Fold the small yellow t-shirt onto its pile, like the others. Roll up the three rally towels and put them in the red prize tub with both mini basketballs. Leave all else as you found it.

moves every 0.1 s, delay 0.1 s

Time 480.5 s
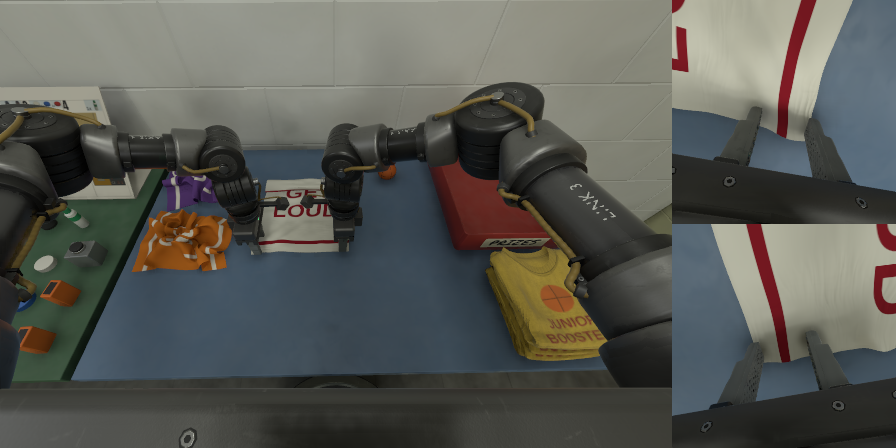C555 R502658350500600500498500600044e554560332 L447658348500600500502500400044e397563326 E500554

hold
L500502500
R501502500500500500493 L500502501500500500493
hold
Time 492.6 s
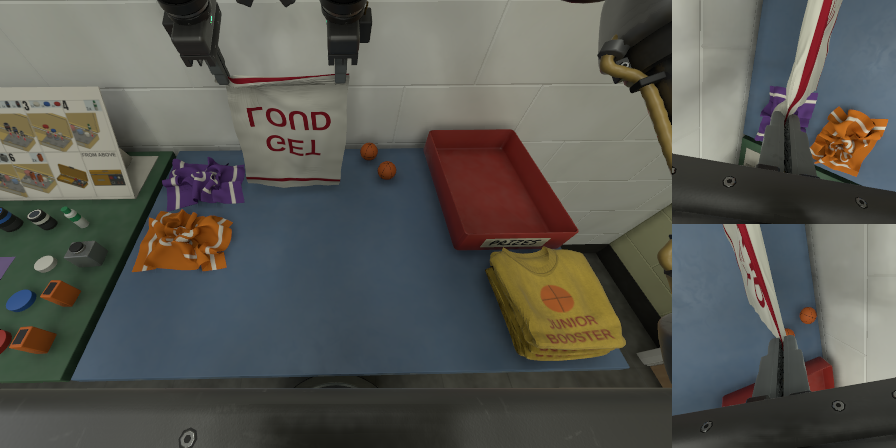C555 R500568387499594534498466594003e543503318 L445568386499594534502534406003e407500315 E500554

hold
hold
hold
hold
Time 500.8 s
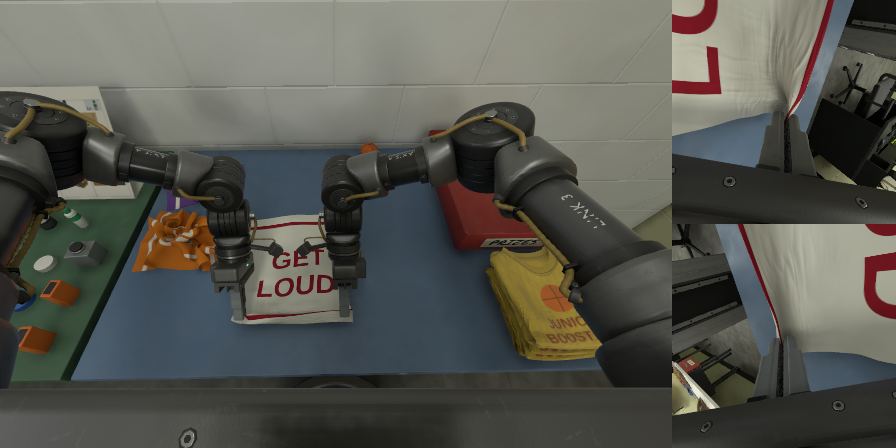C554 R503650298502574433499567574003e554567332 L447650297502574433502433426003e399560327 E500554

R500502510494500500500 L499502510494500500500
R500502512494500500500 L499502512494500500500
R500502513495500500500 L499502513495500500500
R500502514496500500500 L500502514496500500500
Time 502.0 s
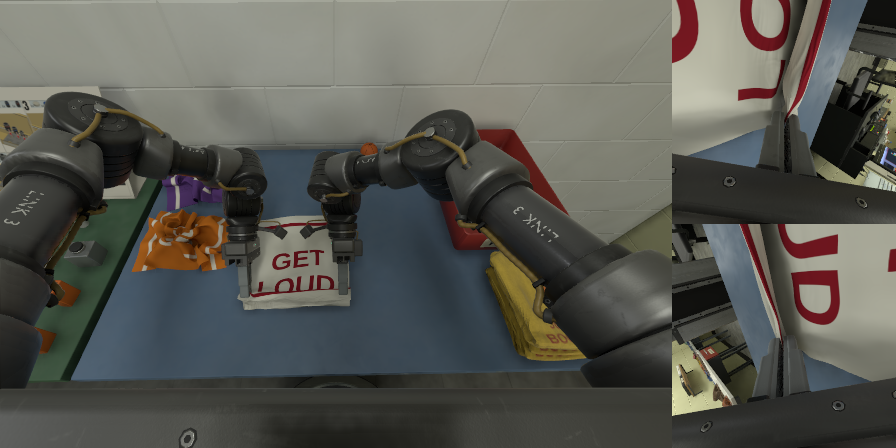C555 R502654312502564423499577564003e537567328 L447654311502564424502424436003e414563331 E500554

hold
hold
hold
R500500502 L499500503
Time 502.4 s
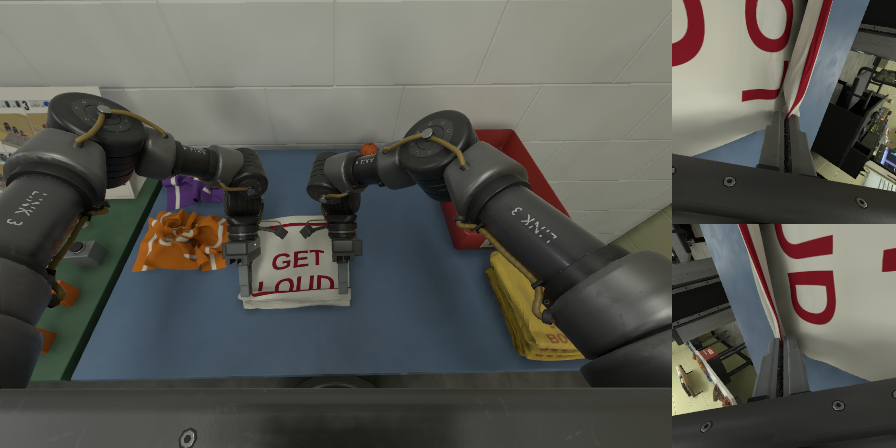C555 R502654312502564424499576564003e537567328 L447654311502565424502424435003e414563331 E500554

R500500504500500500510 L499500504500500500506
R500500504500500500507 L500500504
L500499501
hold
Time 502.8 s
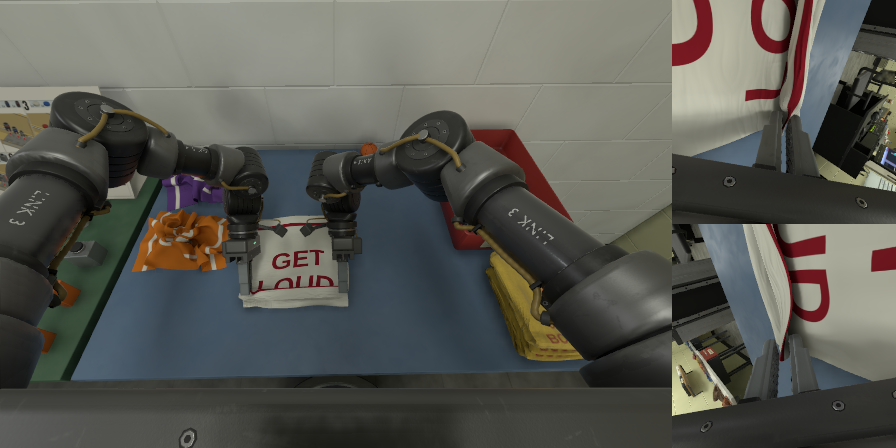C555 R502654313502564423499577564011e535567328 L446654312502565424502424435008e415562331 E500554

hold
R500499500500500500497
hold
R500500500500500500506
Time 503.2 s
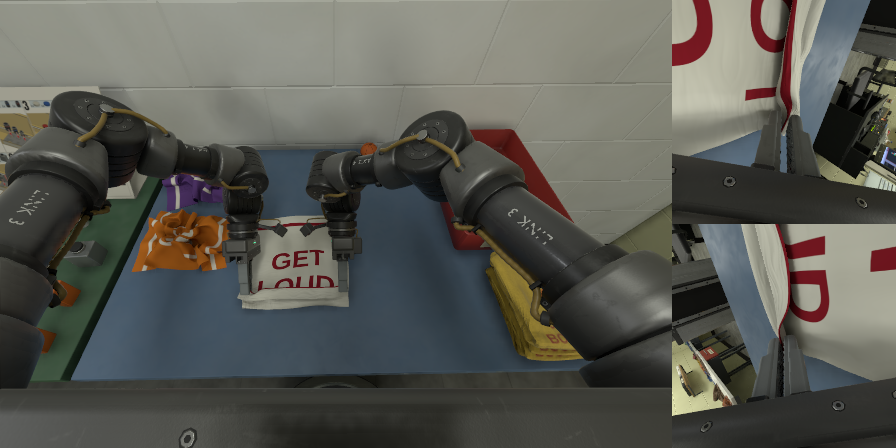C555 R502654313502564423499577564003e535567328 L446654312502565424502424435008e415562331 E500554

hold
hold
hold
hold
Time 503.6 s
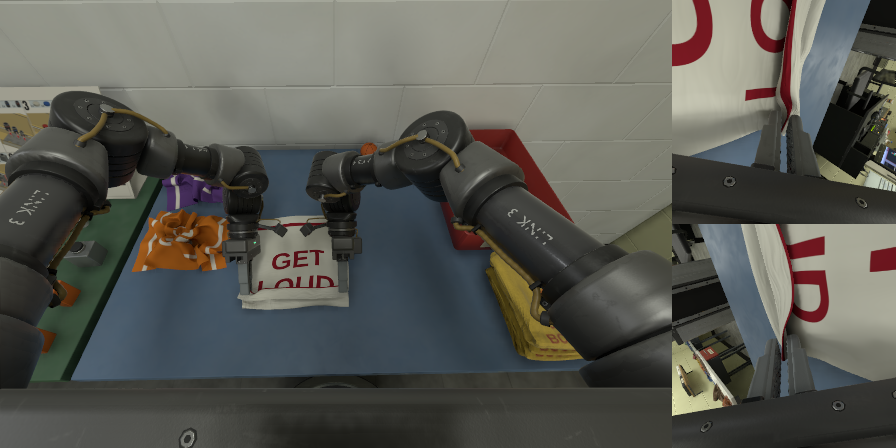C555 R502654313502564423499577564009e535567328 L446654312502565424502424435008e415562331 E500554

R501500499500500500509 L500500500500500500509
R501499499
hold
hold
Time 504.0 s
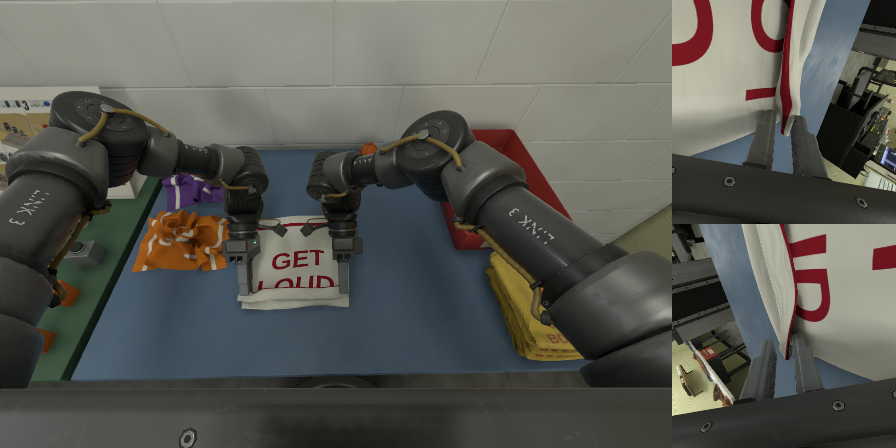C555 R502654313502564423499577564018e536567328 L446654312502565424502424435017e415562331 E500554

L500499500
R499499501
R500498502 L500498501
R500495506501500500500 L500495505
R500492510502500500500 L500492510502500500500
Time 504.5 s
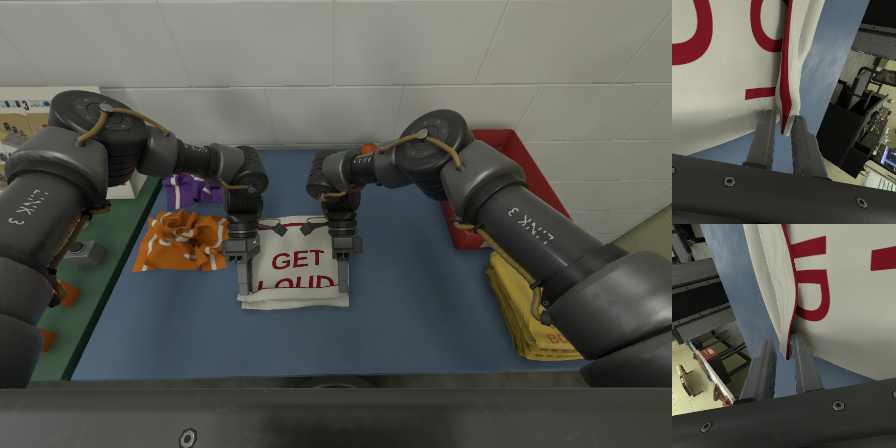C555 R502653314502565424499576565018e535566328 L446653313502565424502424435017e416562332 E500554

R499490512502500500500 L500490513
R500489511503500500500 L500489512503500500500
R500488509507500500500 L500487510507500500500
R501486508512498504505 L499485507512500499506
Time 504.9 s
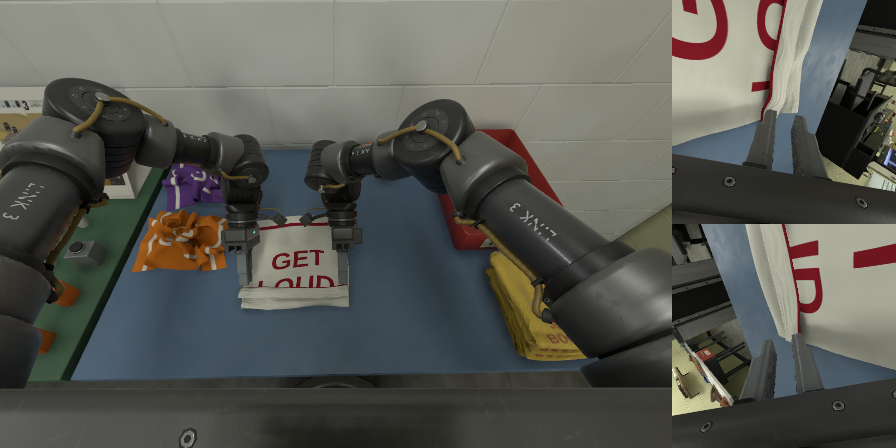C555 R502649319502569427499573569018e536562329 L446649317502569427502427431017e415557332 E500554

R501488504514487519500 L499489503514498495500
R502492499513474535511 L499494498513495490512
R502496496514466543500 L499497496512494486500
R502498496515464543506e552487505 L498497496511494485505
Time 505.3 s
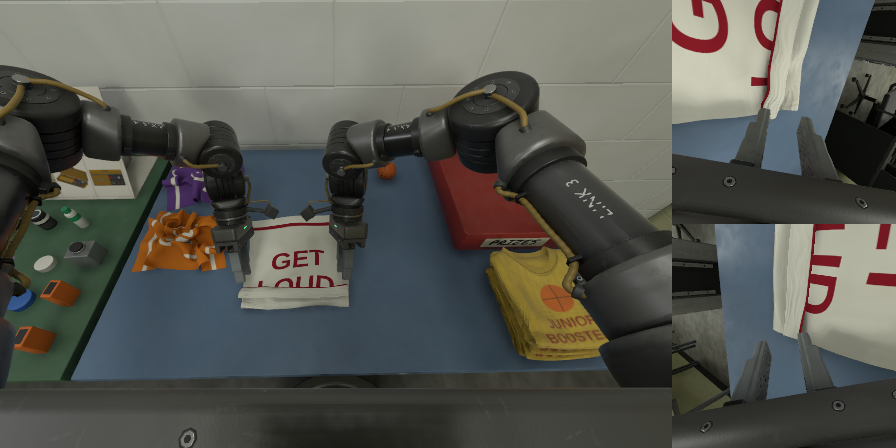C555 R503645319491580441453549573029e557556333 L446645318514580441498441419029e396552326 E500554

R502497497518463542500 L498497496511494485500
R503497496520462540506 L498497496511494485506
R503497495522462538500 L499497495511494484500
R503498495524462536500 L499498495511494484503
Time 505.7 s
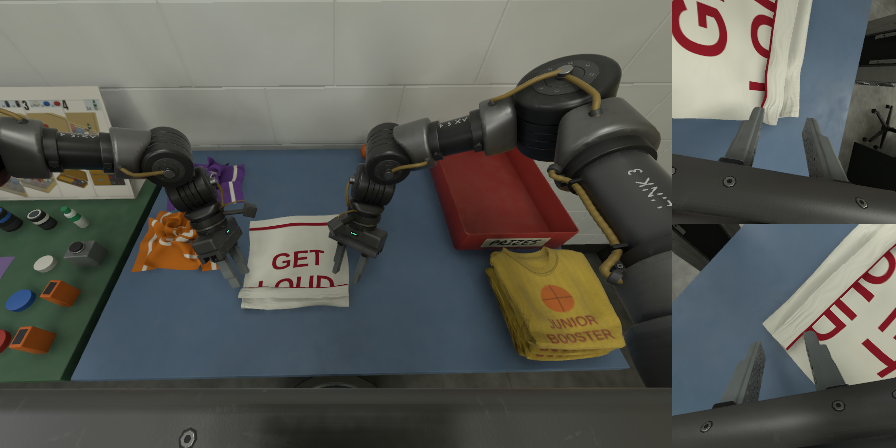C555 R504644318473584454409492541041e575551333 L445644316535583456494455411040e376554315 E500554

R502500495526465534500 L498500495510495485500
R501501495526469532505 L499501495510495486503
R501502495526471530500 L500502495509495487500
R501503495528472529503e535512489 L501503494509495487503
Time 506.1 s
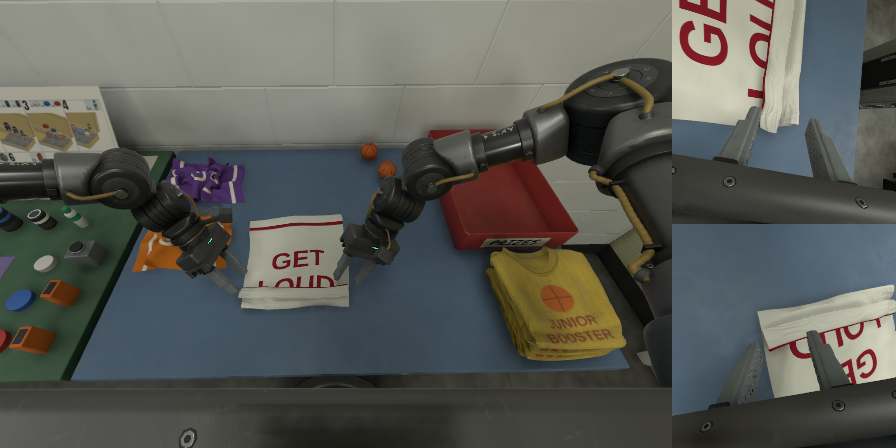C555 R504644316452582468417446487046e590553330 L445644314554579470493469405046e363558302 E500554

R501503494531472527500e533513488 L501502495509495486500
R500502494532473526504e531517487 L500502494509495486503
R500502494534474525500 L500502494509494486500
R500503495536476524500 L500503494509494486503
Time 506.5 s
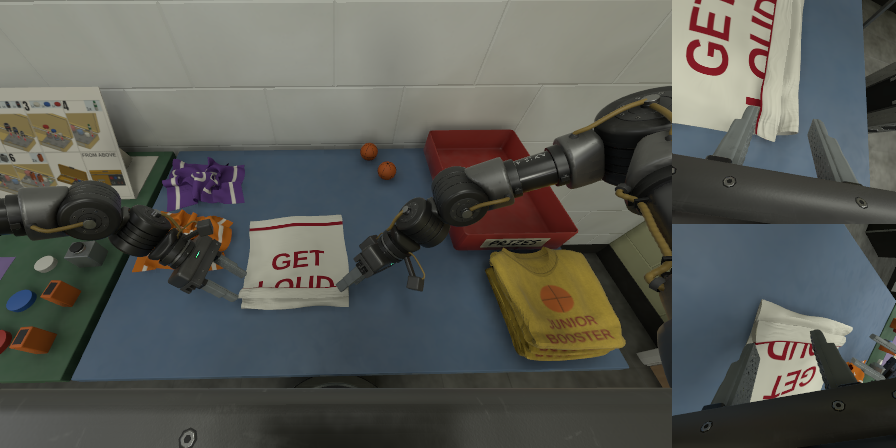C555 R504646313434572481453440435052e603560324 L445646312570570484495483402052e354563290 E500554

R501502495538477522500 L500502495509495486500
R501503494539478521505 L500502495509495486503
R500502494541480520500e529537473 L500503494509495486500
R500503495539483518500e527540470 L500503495508495487500
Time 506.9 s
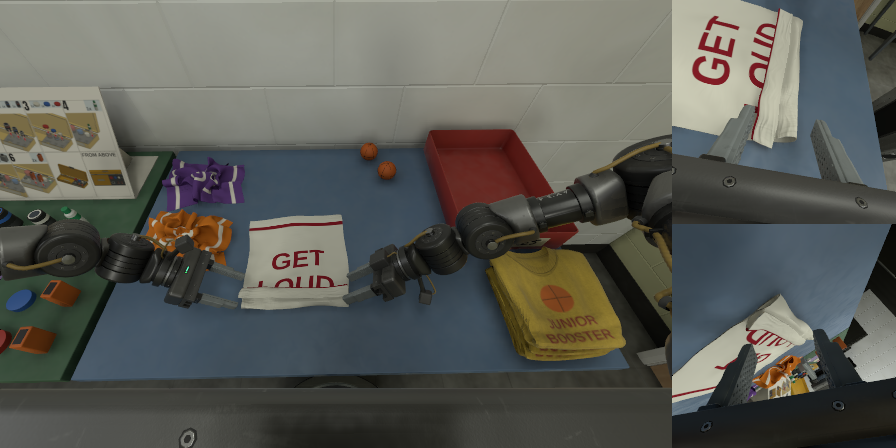C555 R504647311418557494491477403058e614572316 L445647310583556498500495400058e348568278 E500554

R501501497526489511500e518528478 L500502497505497492500
R501501499511495505500 L500500499
hold
R499500500500500500500
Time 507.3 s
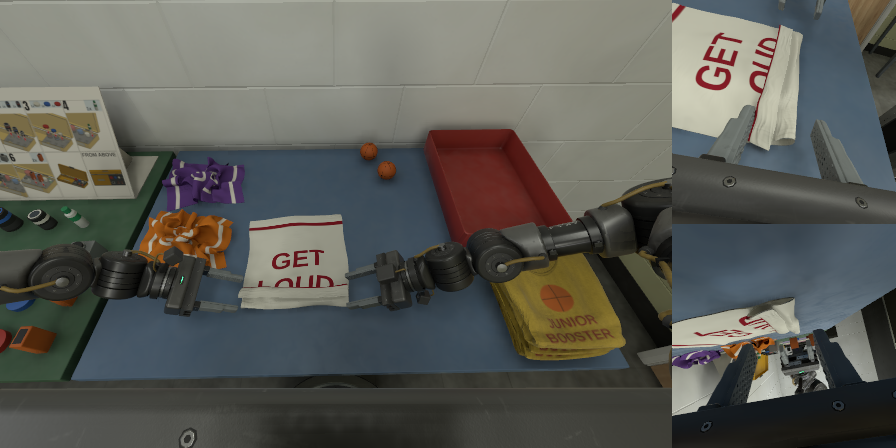C555 R504647310413550498502500400057e619580310 L445647309586550502503500400058e347570275 E500554

R500500500
L500500499
R497502500500500501500 L503502500500500499503
R491506501500500502500 L508507501500500498500
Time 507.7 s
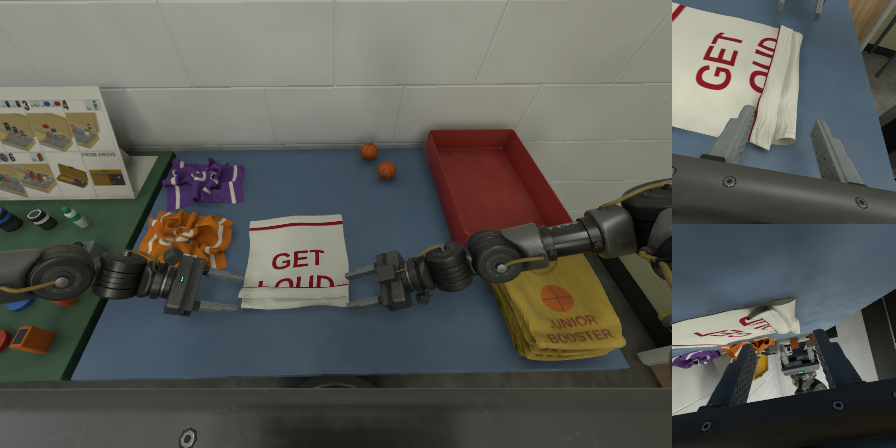C554 R504647311413550498502500400057e619580310 L445647309587550502503500400058e347570276 E500554

R486510502500500503503 L512510502500500497504
R485511502500500503500 L514510503500500497500
R485511502500500503505 L514511503500500496500
R485510501500500503500 L514510503501500496500
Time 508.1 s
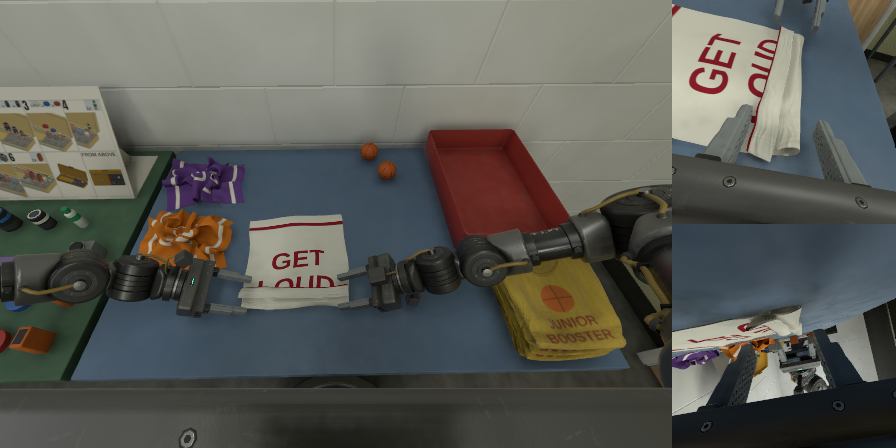C555 R498651311411546498503500400062e614586311 L450651310589546502502500400062e350575279 E500554

R487510502500500503500 L512511502
R491509501 L508509501
R495507500 L505507501
R498505499 L502505500
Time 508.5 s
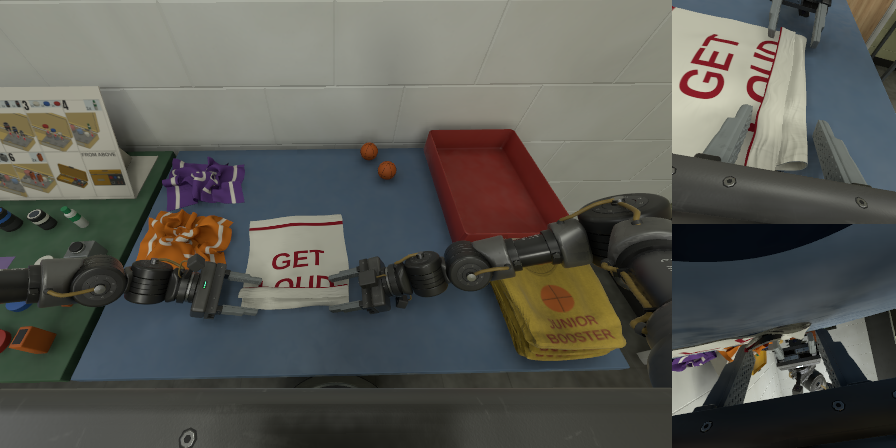C555 R494655312410544498503500400062e610590311 L454655310590544502502500400062e353579282 E500554

hold
R500501500
L501500500
R500500500500500500489 L501500500500500500491
hold
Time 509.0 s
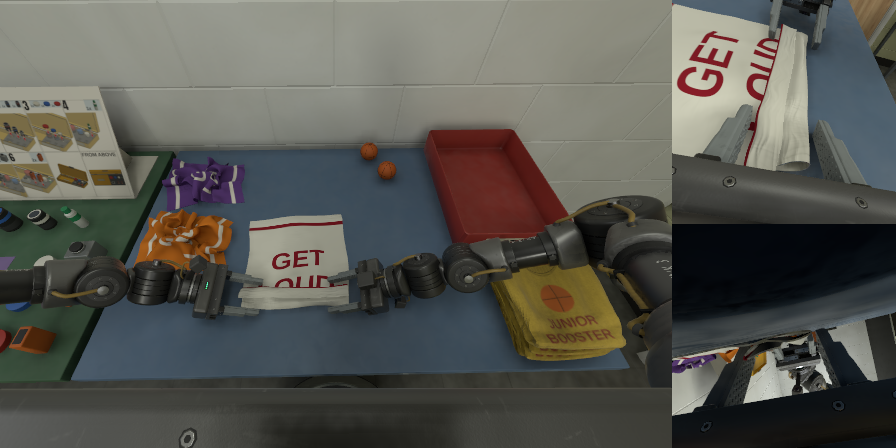C555 R494656312410544498503500400062e610591311 L454656310590544502503500400062e353580282 E500554

hold
hold
hold
hold
R500500500500500500490 L500500500500500500490
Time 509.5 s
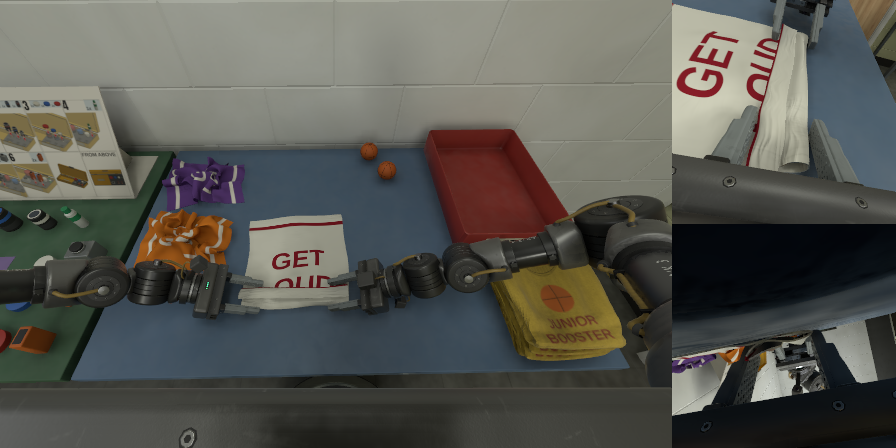C555 R494656312410544498503500400052e610591311 L455656310590544502503500400053e353580282 E500554

hold
L500500500500500500497
hold
R500500500500500500490 L500500500500500500491
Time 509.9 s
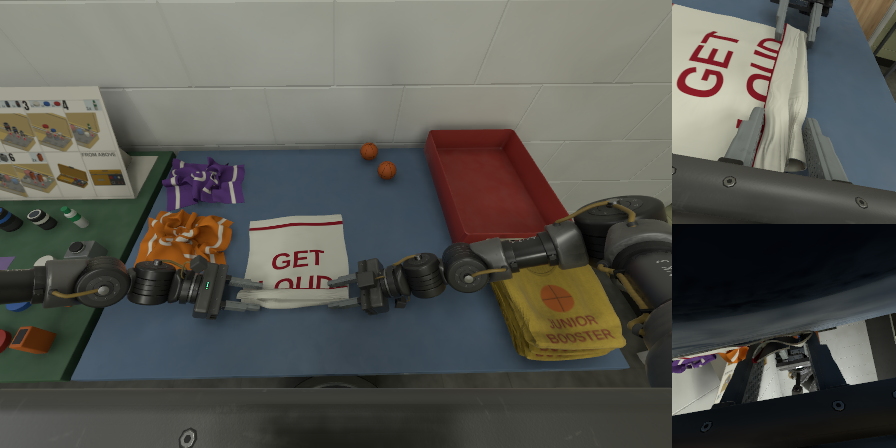C555 R494656312410544498503500400042e610591311 L454656310590544502503500400040e353580282 E500554

hold
hold
R500500500500500500497
hold
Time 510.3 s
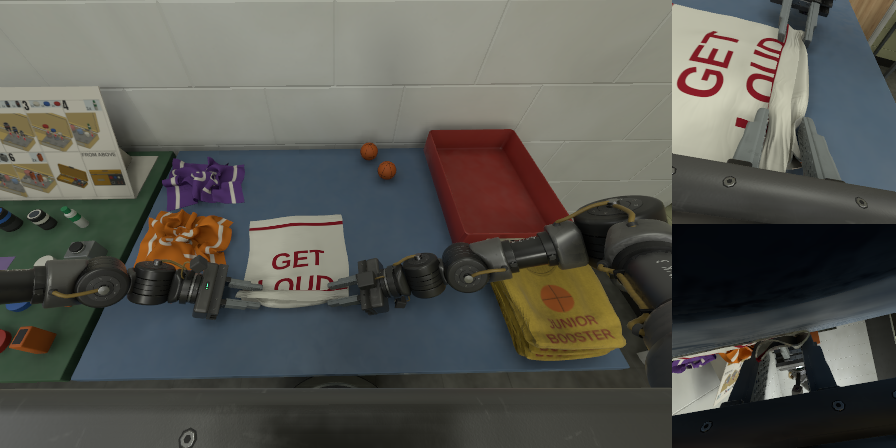C555 R494656312410544498503500400029e610591311 L454656311590544502503500400031e353580282 E500554

hold
R500500500500500500492 L500499500500500500490
hold
hold
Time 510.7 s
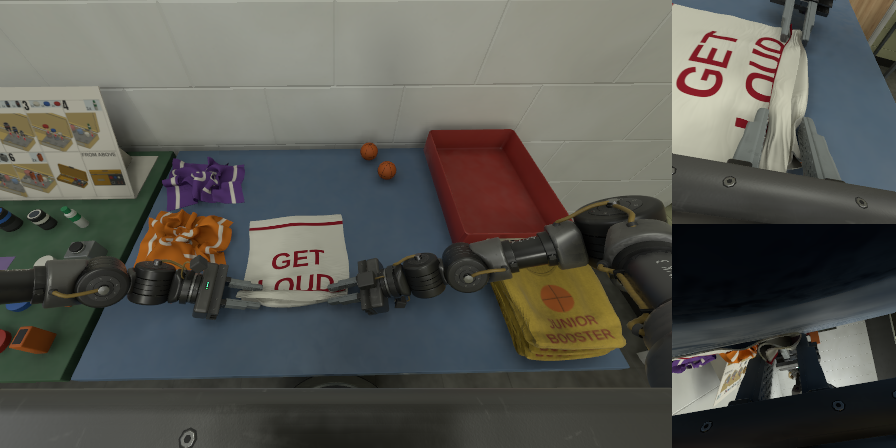C555 R494656312410544498503500400021e610591311 L454655311590544502503500400030e353580282 E500554

hold
hold
hold
R500500500500500500490 L500500500500500500490
hold
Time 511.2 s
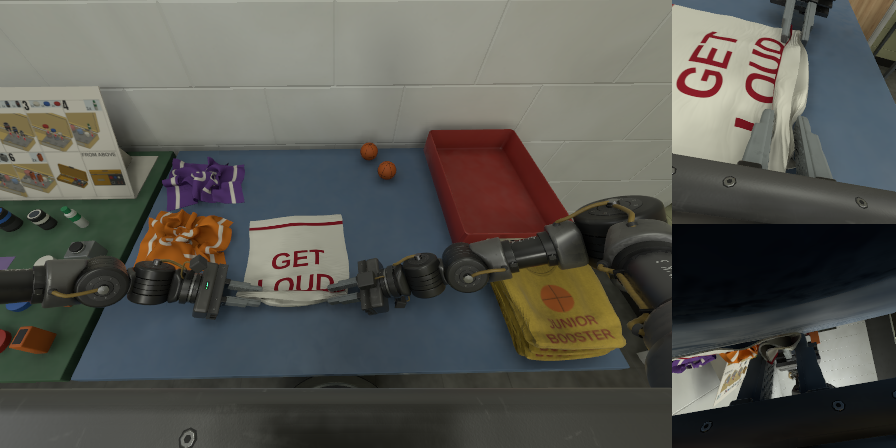C555 R494656312410544498503500400021e610591311 L454655311590544502503500400015e353580282 E500554

L500501500500500500497
R500500500500500500497
hold
L500500500
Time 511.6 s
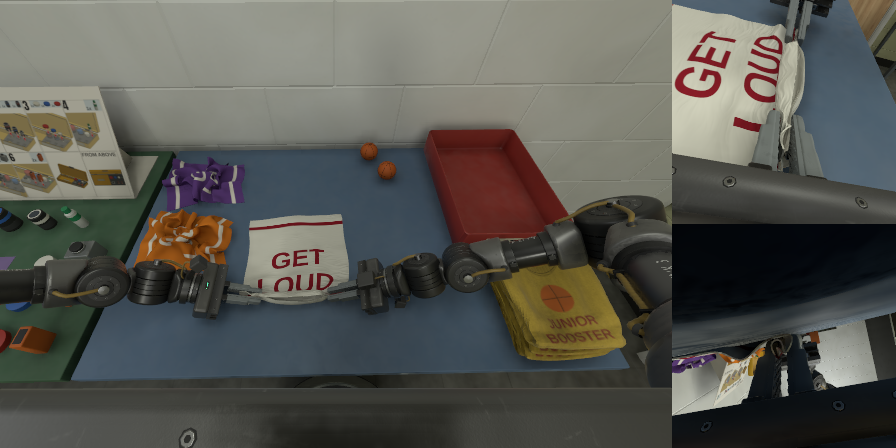C555 R494656312410544498503500400008e610591311 L454656311590544502502500400011e353580282 E500554

L500500500500500500495e501497503
L500500500500500500495
hold
hold
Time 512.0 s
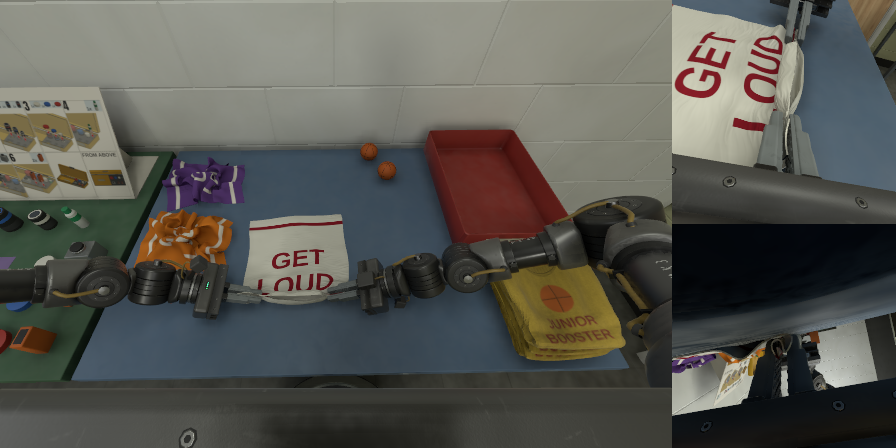C555 R494656312410544498503500400008e610591311 L455656311590544502502500400005e354580283 E500554

hold
L500500500500500500490
hold
hold
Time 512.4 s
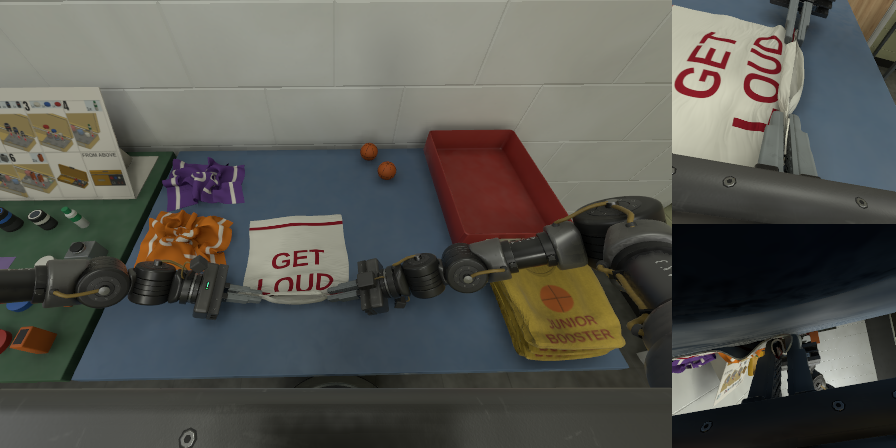C554 R494656312410544498503500400008e610591311 L455656311590544502502500400004e354580283 E500554

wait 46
R500490502500500505500 L500491502500500495500
R500481504500500510500 L499482504500500491500
R501476504500500512500e509500494 L499476505500500488500
R500475504498501512500e508500495 L500475504499500487500
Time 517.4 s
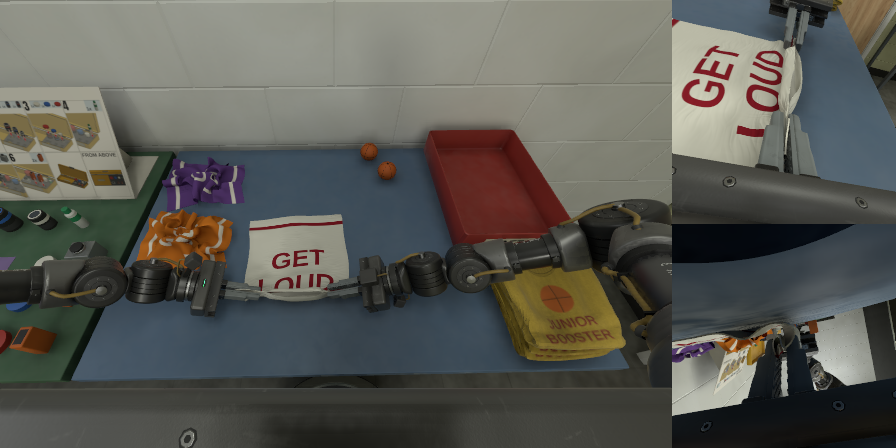C555 R494650313406534498503500400008e612591309 L454650312594535502502500400004e352579281 E500554

R500473505493502514495 L500473505494498485500
R500472506487503515500 L500471506488497484500
R500470506483503516500 L500470506484497483500
R500470507480503516500 L500470506481497483500
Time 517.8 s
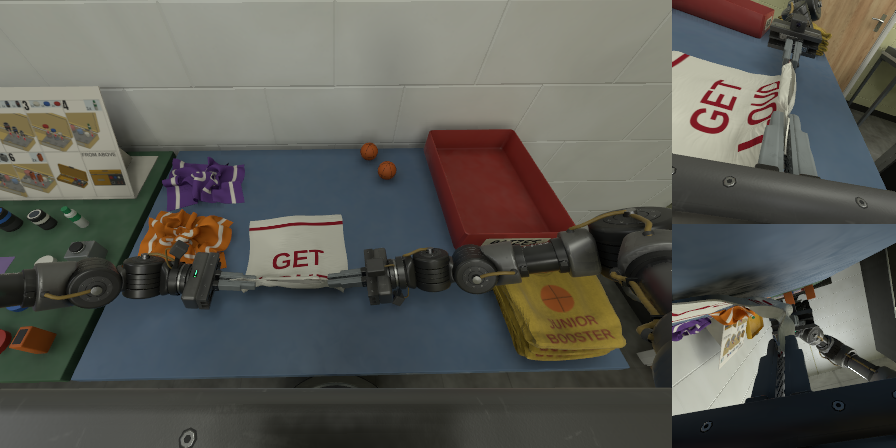C555 R494638315401515498500486401004e615593306 L454639314599515502504485401004e352580278 E500554

R500474507469502513500 L500474508471497486500
R500479508457502508500 L499478509458498489500
R501487507449501503500e502504495 L499487507450499493500
R501495504447501500500e502504495 L499495503446499496500
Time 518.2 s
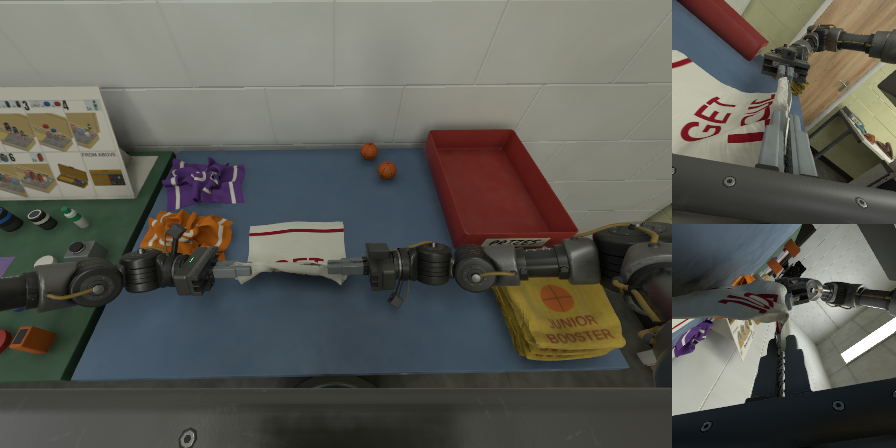C555 R494630318400501497502438422004e616596303 L454630317600500502502438422004e352583276 E500554

R501499502445501499500e502505495 L500499502444499498500
R500499501445500499500 L500499502445499499500
R500499501444500498500 L500499502444500499500e500501499
R501499502444500498500 L499499502444500498500
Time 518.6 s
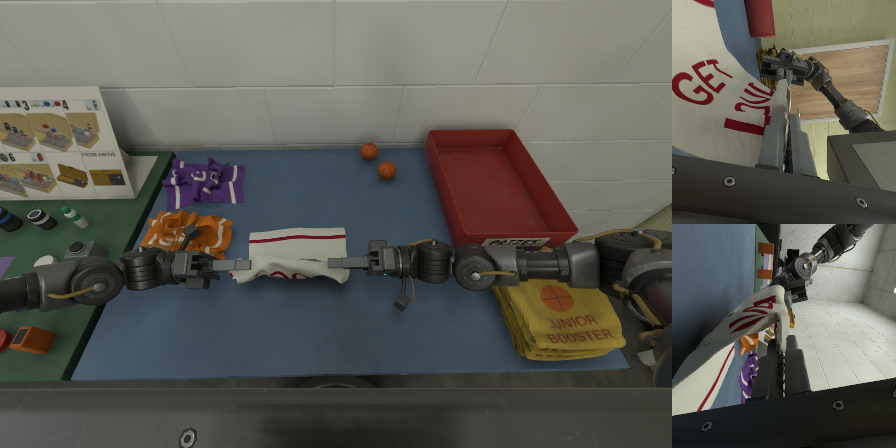C555 R494629319400500497501401487004e617599301 L454629318600500503501401487004e351584275 E500554

R501499502444500498500 L499499502444500498500
R500499502444500499500 L500499502444500499500
R500499502444500498500e500505496 L500499502444500499500
R500499502444500498500 L499499502444500498500
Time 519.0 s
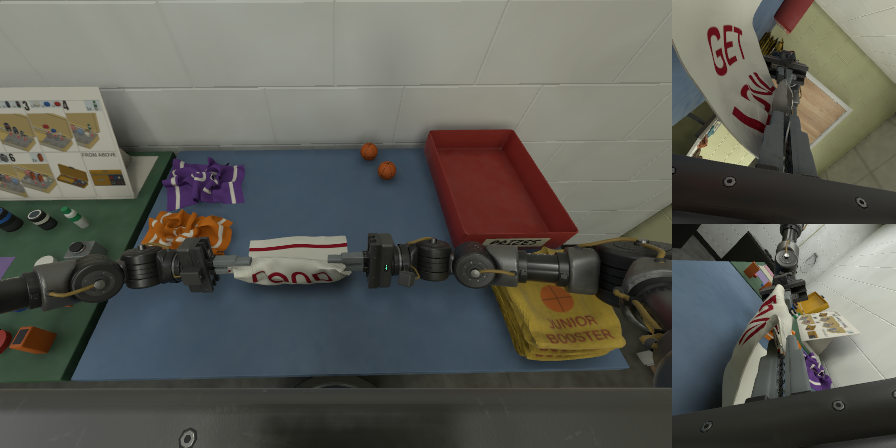C555 R494629320400500498499419559004e617601298 L454629319600500502499419559004e352586274 E500554

R501499502444500498500 L499500502444500498500e500502498
R501499502448500499500 L500499502449500499500
R501499501466500499500 L500499501466500499500
R500500500485500500500 L500500500485500500500
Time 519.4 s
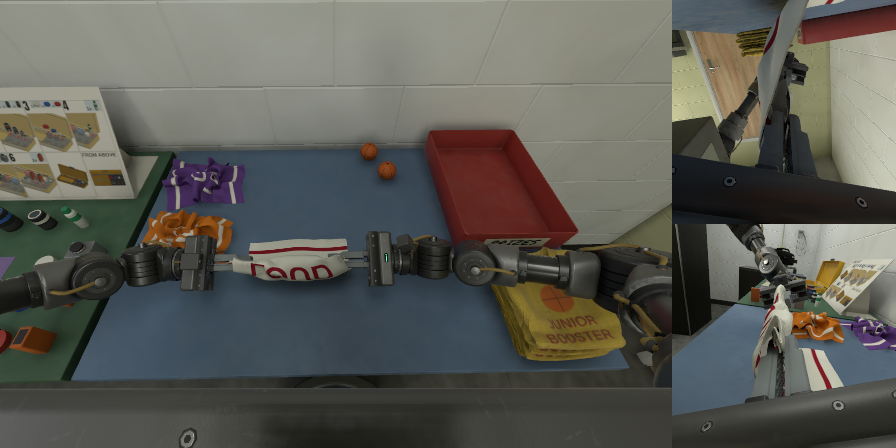C555 R494629320400500498498474596004e618603296 L454629319600500502498473596004e352587273 E500554

L499500500497500500500
hold
L500500500
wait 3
R501500501479500499500e500500500 L499500500479500500500
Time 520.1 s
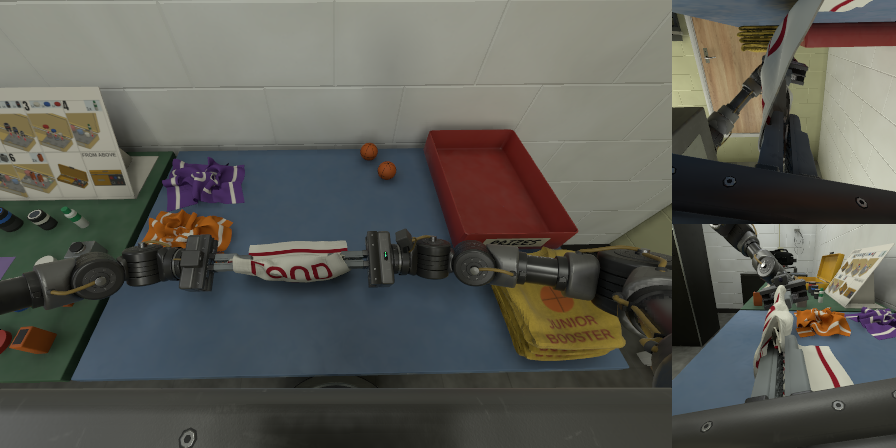C555 R494629320400500498498476597004e617604296 L454629319600500502498476597004e352587273 E500554

R501500501457500499500 L499500501457500499500
R501500502445500498500 L500500501445500498500
R500500501444500498500e499506495 L500500502444500498500
R500500502445500499500 L500500501445500499500
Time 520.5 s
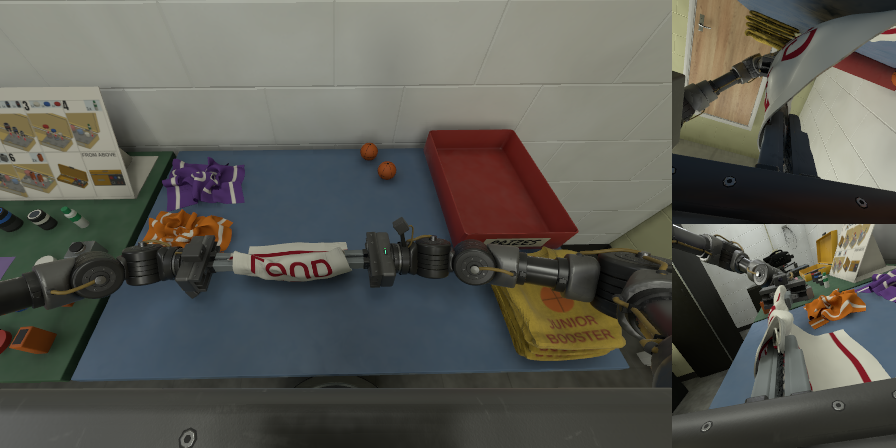C555 R494629321400500498498531595004e617605294 L454629320600500502498531595004e352589272 E500554

R500500501444500499500 L499500502444500499500e500502498
R501500501445500499500 L500499502445500498500
R501500501444500498500e499505496 L500500501444500498500
R501502500445500498500 L500502499445500499500
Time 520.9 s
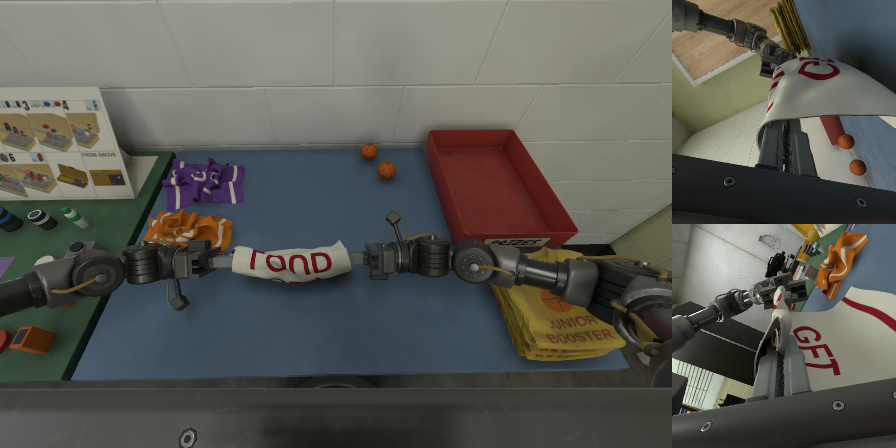C555 R494629321400500498499588547004e617608292 L454629321600500502499588547004e352590271 E500554

R500504498444500499500 L499505498444500499500
R500506497444500499500 L499506497444500498500e501505496
R500507495448500498500 L499507496448499499500
R501511491466500494500 L500511491466499504500
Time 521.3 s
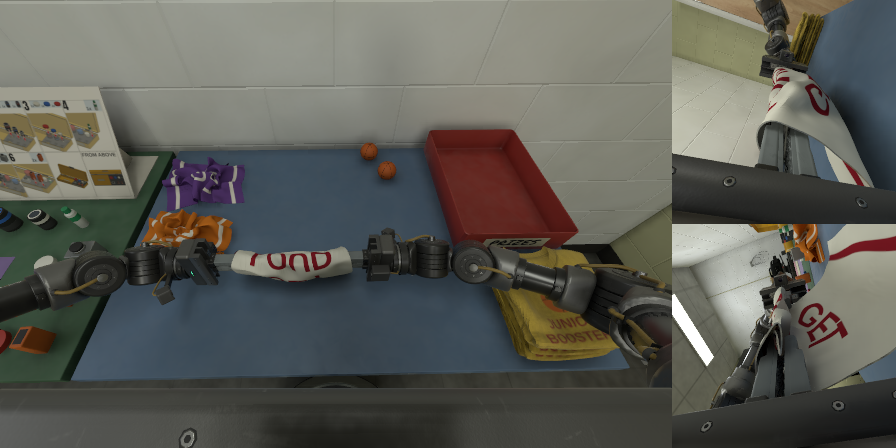C555 R494631321400500498501596473004e616612289 L454631320600500502501596473004e353592269 E500554

R501516485486501490500e506497498 L500516484485499509500
R502518481498501488500 L500518480497500512500
R501519480500500487500 L500518480499500513500
R501519482500499485500 L501518483499501515500
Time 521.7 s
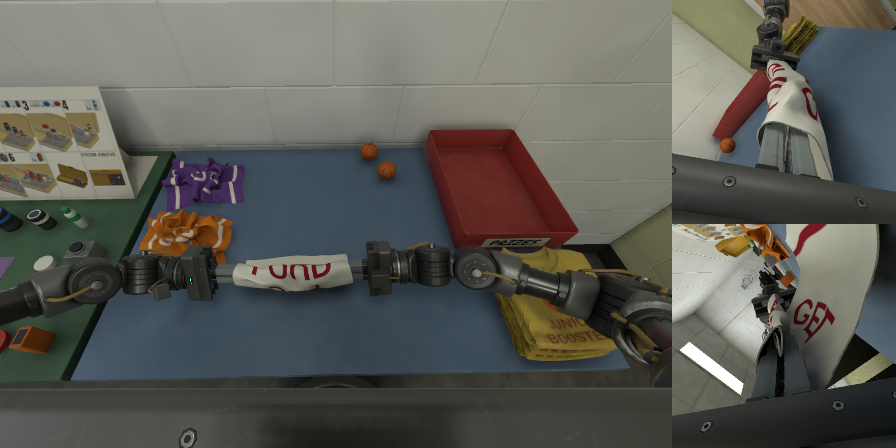C555 R494637315401513498512588453004e618611288 L454637314599513503490588453004e351590267 E500554

R501518486500500483500 L500519485499500517500
R501519486501500481500 L500519486500500519500
R501518487501500482500 L500517487500500518500
R501511491500500488500 L500511491500501512500
